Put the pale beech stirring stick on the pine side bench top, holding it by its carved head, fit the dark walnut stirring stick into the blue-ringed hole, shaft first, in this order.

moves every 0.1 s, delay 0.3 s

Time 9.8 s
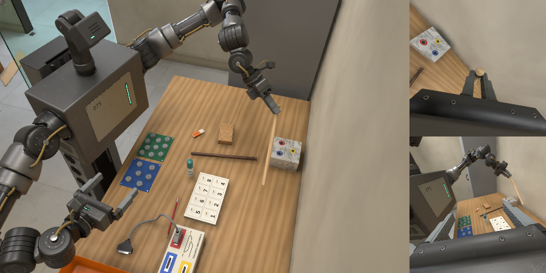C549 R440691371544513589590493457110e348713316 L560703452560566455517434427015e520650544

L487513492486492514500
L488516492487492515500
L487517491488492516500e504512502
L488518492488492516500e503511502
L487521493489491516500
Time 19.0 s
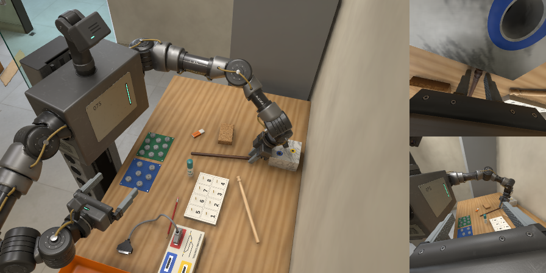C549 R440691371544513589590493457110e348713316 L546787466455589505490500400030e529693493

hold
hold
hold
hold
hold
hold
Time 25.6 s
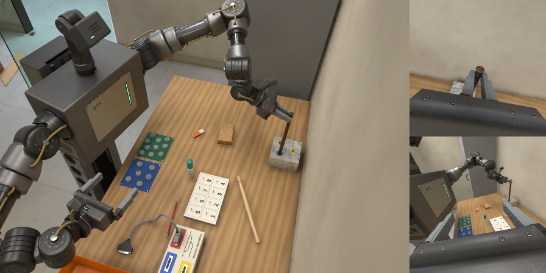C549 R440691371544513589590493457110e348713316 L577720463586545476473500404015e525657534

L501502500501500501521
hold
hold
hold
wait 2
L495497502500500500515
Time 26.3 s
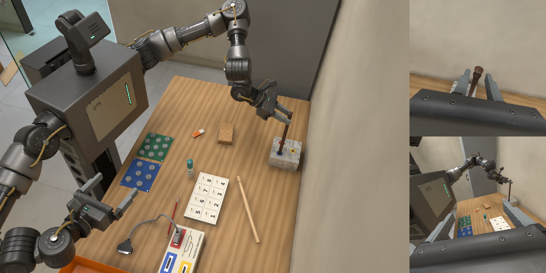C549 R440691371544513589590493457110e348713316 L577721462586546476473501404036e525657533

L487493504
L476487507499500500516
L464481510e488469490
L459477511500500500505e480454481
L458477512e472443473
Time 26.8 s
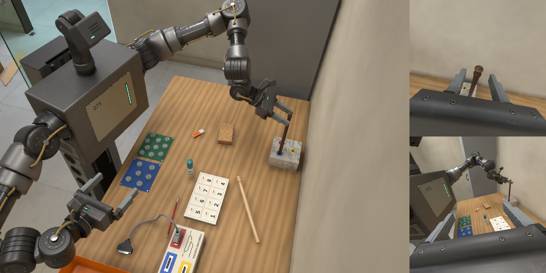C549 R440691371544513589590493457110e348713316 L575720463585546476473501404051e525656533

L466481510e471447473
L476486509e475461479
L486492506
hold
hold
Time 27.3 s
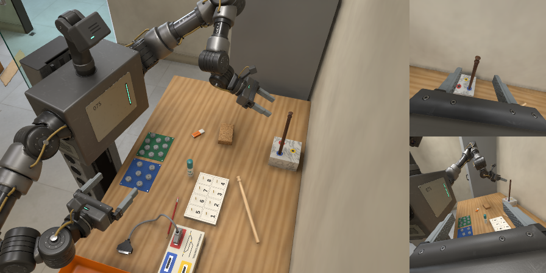C549 R440691371544513589590493457110e348713316 L557710468585546475472500404070e515636525

L500500500
hold
hold
hold
hold
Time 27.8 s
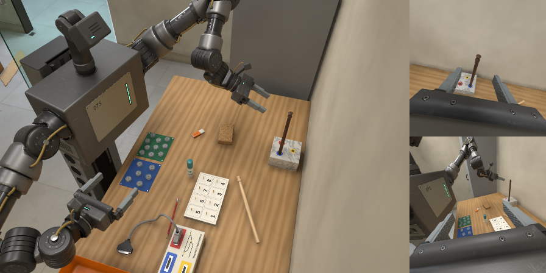C549 R440691371544513589590493457110e348713316 L554708469585546476473500404070e511630522

hold
hold
hold
hold
hold
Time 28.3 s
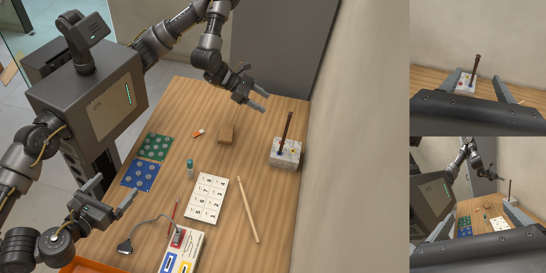C549 R440691371544513589590493457110e348713316 L554708469585546476473500404070e511630522

hold
hold
hold
hold
hold
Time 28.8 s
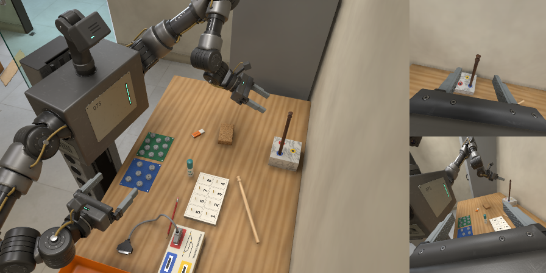C549 R440691371544513589590493457110e348713316 L554708469585546476473500404070e511630522

done
